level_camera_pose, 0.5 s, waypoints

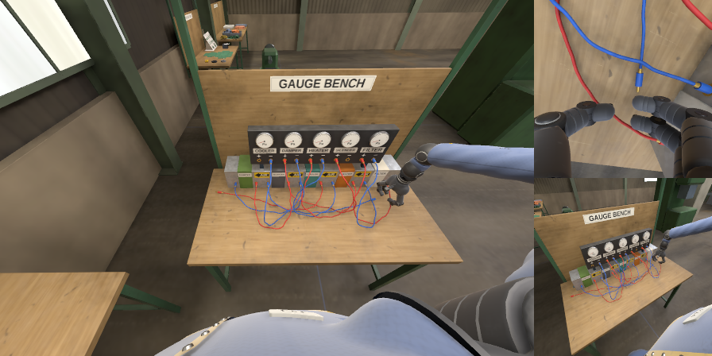R 671 821 606, 8 99 14, -31 -11 95, 22, tips 0 -23 158, 15 22 160, -15 22 160. Base. Camera 884, 0 73 68, 100 1 0
R668705401508599514469489595022t500500500i500500500m500500500 B500500500

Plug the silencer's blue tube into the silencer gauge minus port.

R663713409508599515470488595022i500501500
